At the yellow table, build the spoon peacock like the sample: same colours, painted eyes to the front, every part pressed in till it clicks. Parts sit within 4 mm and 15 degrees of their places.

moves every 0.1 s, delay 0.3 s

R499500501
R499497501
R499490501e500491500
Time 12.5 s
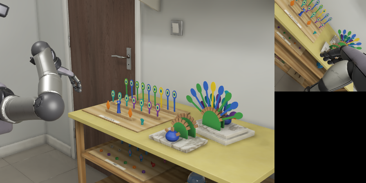C516 R428602596500600500578500563081t513490603i518589604m503590605r489590602e431592517

R500480501e500481500
R500471501e500473500
R500468501e500470500
R499470501e500471500
R499476501e500476499
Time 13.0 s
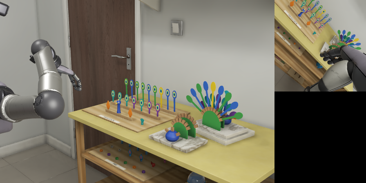C516 R428600596500600500578500563081t513490603i518589604m503590605r489590602e431589517

hold
hold
hold
hold
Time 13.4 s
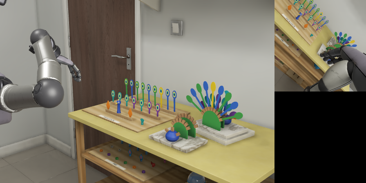C516 R428590596500600500578500563081t513490603i518589604m503590605r489590602e431580517

hold
B504498502
B513495507
B525491514
B537486521
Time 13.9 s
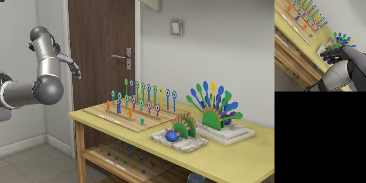C516 R428589596500600500578500563081t513490603i518589604m503590605r489590602e431578517

B547482527
B555480531
B560478534
B564477536
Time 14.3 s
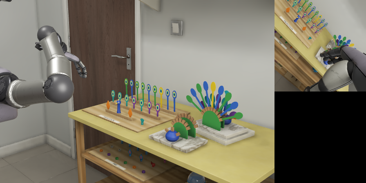C516 R436589602500600500576500565081t513490603i518589604m503590605r489590602e442579523

B564477537
B562478535
B558479533
B551481529
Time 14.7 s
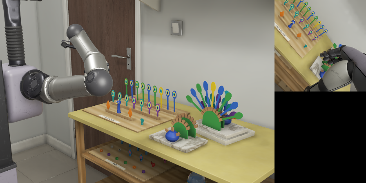C516 R458589619500600500569500572081t513490603i518589604m503590605r489590602e471578541

B542484524
B531488518
B520493511
hold
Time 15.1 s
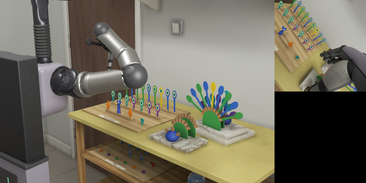C516 R479589640500600500562500579081t513490603i518589604m503590605r489590602e499578562

hold
hold
hold
hold
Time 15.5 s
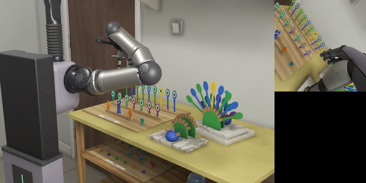C516 R486589648499600500559500581081t513490603i518589604m503590605r489590602e509578571

hold
hold
hold
hold
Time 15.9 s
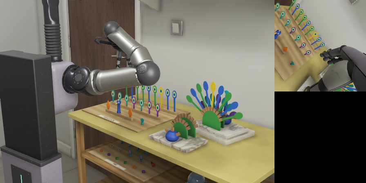C516 R485589647500600500559500581081t513490603i518589604m503590605r489590602e509578571

R500499503501501500500
R500498507503502501500
R500496514506504503500
R500493521510506504500
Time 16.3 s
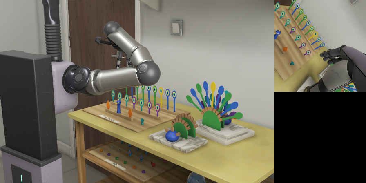C516 R485589647500600500559500581081t513490603i518589604m503590605r489590602e509578571

R501490529514508506500
R501487537518510508500
R501484545522511510500
R500481552526511513500
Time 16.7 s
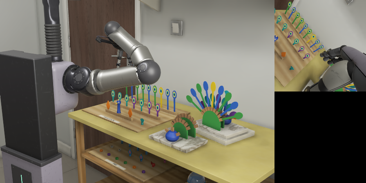C516 R486587652497600507563496578081t513490603i518589604m503590605r489590602e509578572

R499477557529511515500
R497474561531510518500
R495472564533508520500
R491470567534505523500
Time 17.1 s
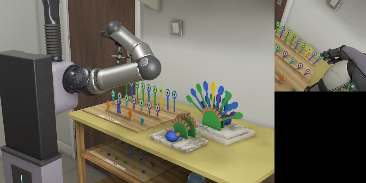C516 R486582666488594531572487568081t513490603i518589604m503590605r489590602e510574576

R486470567534502526500
R479471566534497529500e503488532
R472474563532492532500e502488534
R464478559528486534500e501489536
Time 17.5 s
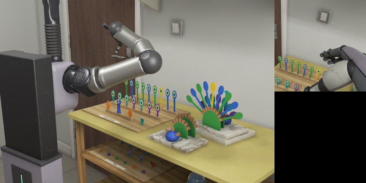C516 R484573687474574563581482555081t513490603i518589604m503590605r489590602e511570583

R456485553523480535500e501491539
R448493546517474535500e500493541
R441503537510469534500e498494543
R433513528502464531500e496495545
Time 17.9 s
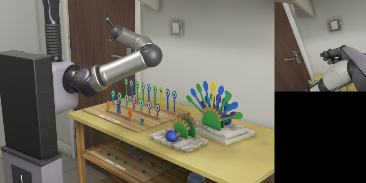C516 R475564707449536578581491557081t513490603i518589604m503590605r489590602e512566593

R427524517494459525500e493494546
R423536507486457516500e489492547
R424547497479457504500e484488546
R431556490475461491500e479485544
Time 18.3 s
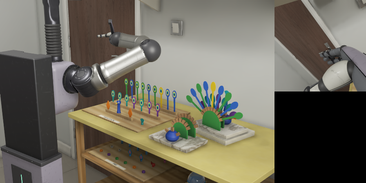C516 R456563719419504558558509581081t513490603i518589604m503590605r489590602e511563606

R444561486474467479500e475481539
R460565485475474469500e471478535
R477565487477481462500e469476530
R493563492479488458500e467476527
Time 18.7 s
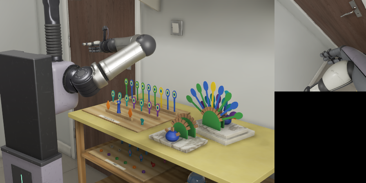C516 R433577717401507515517530594081t513490603i518589604m503590605r489590602e507560621

R508558497482494455500e466477524
R521551502486499454500e465479522
R531542507489504454500e466481519
R537532511493507455500e466483517
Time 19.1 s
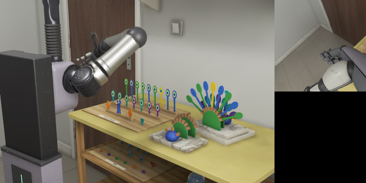C516 R425599712411544488513548587081t513490603i518589604m503590605r489590602e498554631

R541522514497510457500e468485515
R542512517500511459500e469487513
R541504518503512463500e472489511
R537498518505511467500e474491509
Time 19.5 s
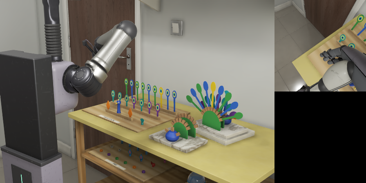C516 R436614714441579483539546580081t513490603i518589604m503590605r489590602e488548638

R532493516507510471500e478493507
R527490514507509475500e481494506
R521489512507507480500e484495505
R516490510506506485500e488496504
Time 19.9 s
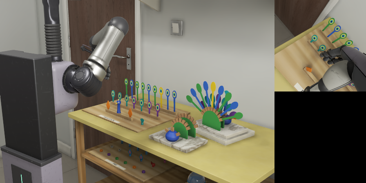C516 R450616720475596490563524574081t513490603i518589604m503590605r489590602e479544642

R510493507504504490500e491498502
R506495504503502494500e495499501
hold
hold
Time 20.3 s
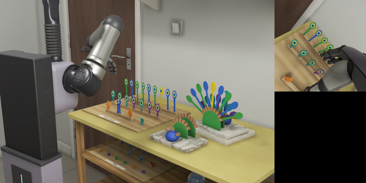C516 R457613724495600497571506570081t513490603i518589604m503590605r489590602e473542643

hold
hold
hold
hold
R498499499
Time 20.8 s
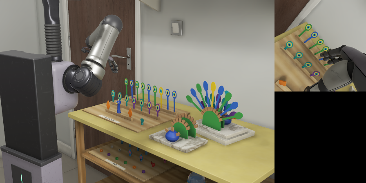C516 R459612725500600500573500569081t513490603i518589604m503590605r489590602e472542644

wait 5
Rr500498500
Ri501500500m501500500r500479500
Ri502500500r501454487
Rm502500500r502450465
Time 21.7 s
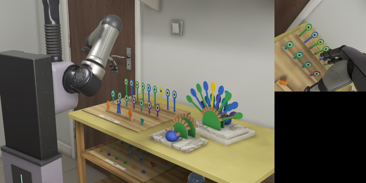C516 R458612725500600500573500569081t513490603i518589604m503590605r489590602e472542644

Rr502467455
Rr501489469
Rr501498486
Rr500500495
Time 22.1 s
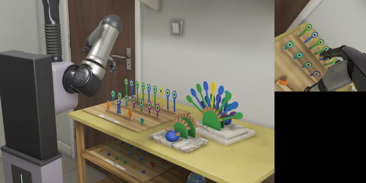C516 R458612725500600500573500569081t513490603i519589604m505590605r491538580e472542644

R499502500t500505501i500492501m500495500
R499509500t500512501i500485501m500488500
R499519500i500486501m500488500
R500531500t500512500i500489500m500488500
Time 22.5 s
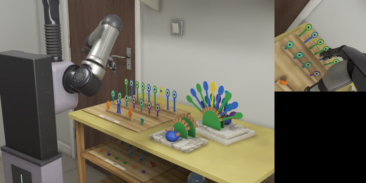C516 R458612725500600500573500569081t513490603i520589604m505590605r492534556e472542644

R500543501t500512500i500489500m500488500e498513516
R500554500t500513500i500490500m500488500e497517521
R499560500t500513500i500489500m500488500e495521524
R499560499t500511500i500488500m500488500e493522525
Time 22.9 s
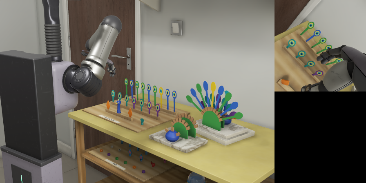C516 R458618725500600500573500569057t513504604i520572606m505575605r491534556e472543645

R499555499t500510500i500494500m500488500e493523523
R499545499500501500500t500509500i500494500m500495500
R499534499t500503500i500496500m500495500
R499521499t500504500
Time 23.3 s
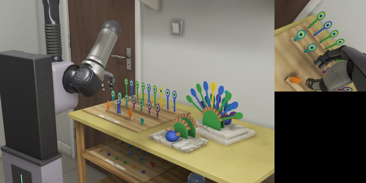C516 R459637725500600500573500569028t513518605i520558606m505560605r491534556e470549652

R500510499500500500500t500504499i500496499m500496499
Rt501515495i499492497m500492497r500500498
Rt500501500i501500500m500499500r500499500
Ri500503501m500502501r500500501
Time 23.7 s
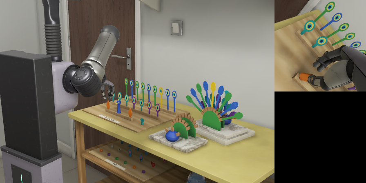C516 R458647725500600500573500568017t513524605i520553606m505553606r491534556e468554657

Rr500500501
R500502498
R502506496499499500500
R502513495
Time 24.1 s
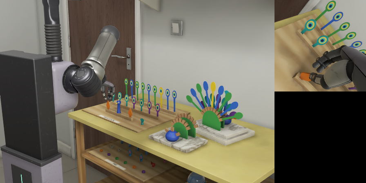C516 R459648725500600500573501568012t513528604i520552605m505552605r491534556e468555658

R502519496t500501500i500498500m500499500
R501520498t500505500i500494500m500495500
R500517499500499499500
R499512500t500505500i500494500m500495500
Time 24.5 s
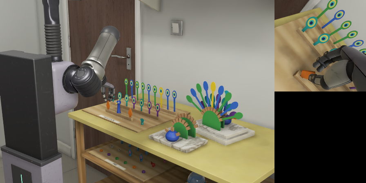C516 R459650724500600499573501569014t513526604i519553606m505553605r491534556e469555658

R499508500t500505500i500494500m500494500
R499506500t500504500i500494500m500495500
Rt500502500i500496499
R500500499t502517493i498491496m499493496r500500499
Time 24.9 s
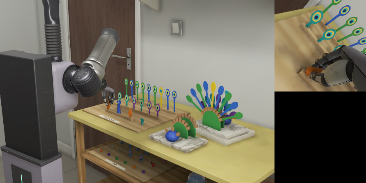C516 R459656723500600499572501569003t513531605i520546606m505547606r491534556e468558660

R500492499t504531483i496485493m498487491r500500497
R499485498t506538474i495481489m498483487e505492494
R499481496t506536475m498483488
R498480488498500498500t506536476i494479489m497481488r500500498
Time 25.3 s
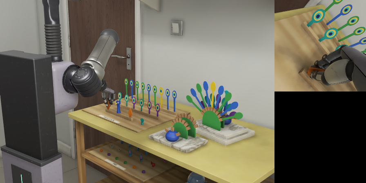C516 R459657723500600499572501569000t513533605i520543606m505544605r491534555e467559661

R499481477496500496500r500500498
R500481462494500494500r500500498
R503481449491500491500
R509483439489499489500r500500498e498471474
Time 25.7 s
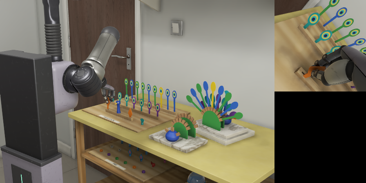C516 R459651722501600498572501569000t512535604i520544606m505544605r491534552e468556659

R516487434487499487500e499474474
R524491433486499486500e501478475
R532496435486499486500r500501498e501482478
R540500439486499486500e502486482
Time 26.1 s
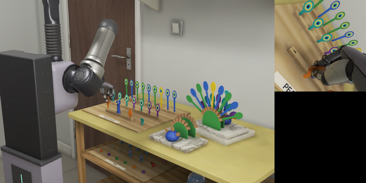C516 R461646706510599489572500570000t512535604i520543606m505544605r491534550e467547652

R545503443486499486500e503490487
R549505447485500485500e503494491
R552507449485500485500t507536476i493479488r500501499e504498496
R554507451485499485500
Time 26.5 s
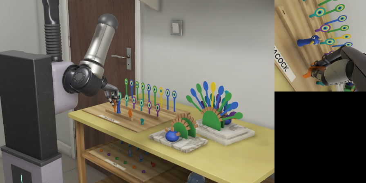C516 R472645685525594475571500571000t512535604i520543606m505544605r491535548e468541645

R555507452486499486500
R555506452486499486500
R555506452486499486500
R554504451486499485500
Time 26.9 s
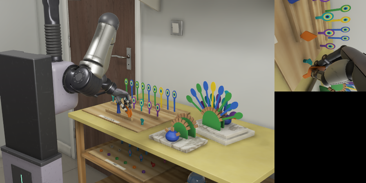C516 R489646669539583461570500571000t512535604i520543606m505544605r491536547e469540643

R552503450486499485500e512514511
R547501452487499486500
R540500456489499488500
R532500464491499491500
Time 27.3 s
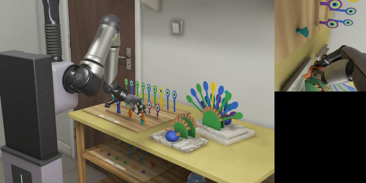C516 R506648653552570450569500572000t512535604i520543606m505544605r491536547e470542644

R524501472493500493500
R515501481
R508501490
R503500496499500499500
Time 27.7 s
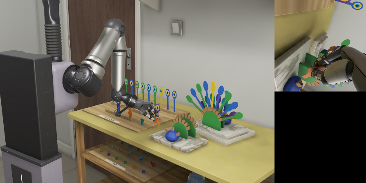C516 R520648639560557443569500573000t512535604i520543606m505544605r491536547e475546647

hold
hold
R499499500
hold
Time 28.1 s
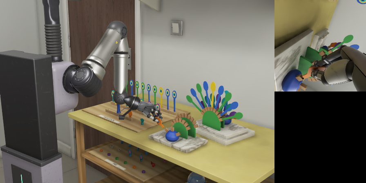C516 R523648635561553442569501573000t512535604i520543606m505544605r491536547e477549648

hold
R499499501 B499500500
R499499502 B498499500
R499499505 B496498500
R500499507t508536476i493478487m498481487 B494497500
R500499509 B493496499
R500499511 B492496499
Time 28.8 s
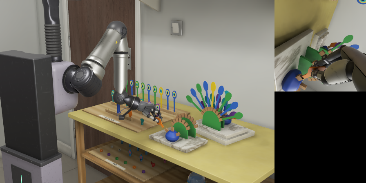C516 R523648635561553441569501573000t512535604i520543606m505544605r491536547e477549648

R501499513 B491495499
R502499515 B489495500
R502499517 B488494499
R501499518 B487494499
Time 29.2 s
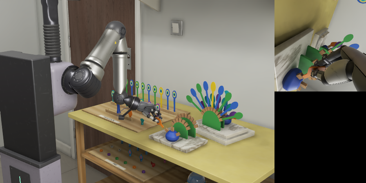C516 R522648635561553441569501573000t513535604i520543606m506544605r491536547e476549645

R501499520 B486493499
R502500520500499500500 B485492499
R502499521 B485492499
R502500522 B485492499
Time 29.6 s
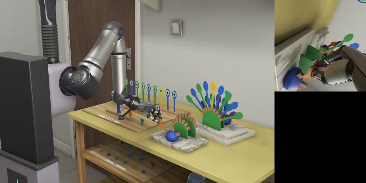C516 R522648634561553441569501572000t513535604i520543606m506544605r491536547e474549641

R502499523 B485492499
R502499524 B484492499
R503499523 B484492499
R502500522 B485493499
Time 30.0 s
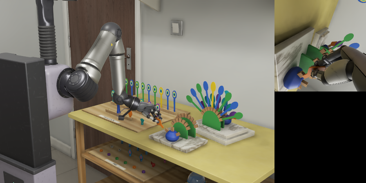C516 R522648634561553442569501573000t513535604i520543606m506544605r491536547e471549635

R502500522 B485493499
R502500522 B486493499
R502499521 B486493499
R502499519 B487493499
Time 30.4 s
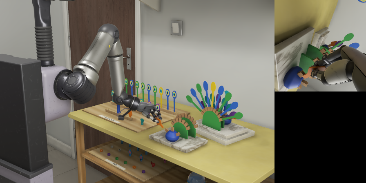C516 R522648633561553441569501572000t513535604i520543606m506544605r491536547e469550629

R502499518 B488494499
R501499517 B489494499
R501499515 B491495499
R501500513 B492496500
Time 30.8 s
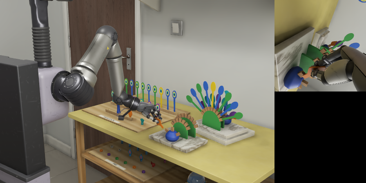C516 R522648633561553441569501572000t513535604i520543606m506544605r491536547e468551624

R501499511 B493497500
R501500509 B494497500
R500499507 B496498499
R500499504500499500500
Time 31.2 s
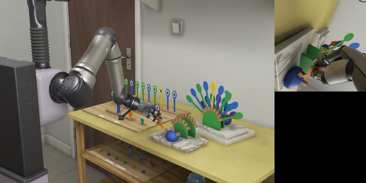C516 R522648634561553441569501572000t513535604i520543606m506544605r491536547e467553621

hold
hold
hold
hold
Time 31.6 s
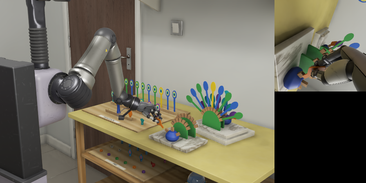C516 R522648634561553441569501572000t513535604i520543606m506544605r491536547e466553619

R500500499504499498500
R501500499507498495500
R502500499510497494500
R503501498510496493500
R503501498508497495500
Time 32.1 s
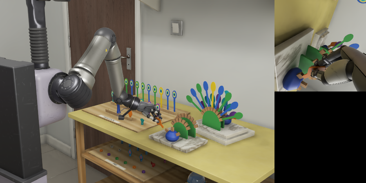C516 R522648634561553442569501573000t513535604i520543606m506544605r491536547e466553619

R503503496
R504503495
R505504493
R506505492
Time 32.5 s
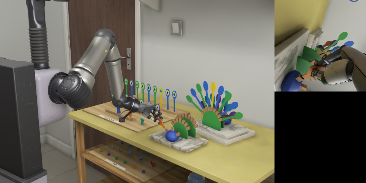C516 R524649634567555450566488574000t513535604i520543606m506544605r491536547e466554620

R507506492
R507507492
R507506492
R505504494
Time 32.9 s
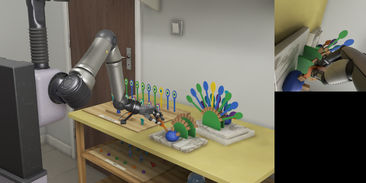C516 R525650632568555451565486575000t513535604i520543606m506544605r491536547e467556620

R503503495
R500500499
R497497502
R496496502
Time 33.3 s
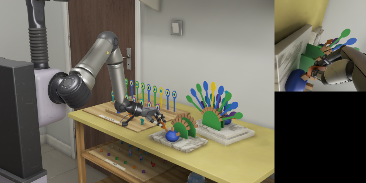C516 R527651631568555451565486575000t513535604i520543606m506544605r491536547e469557621

hold
hold
R497497501
hold
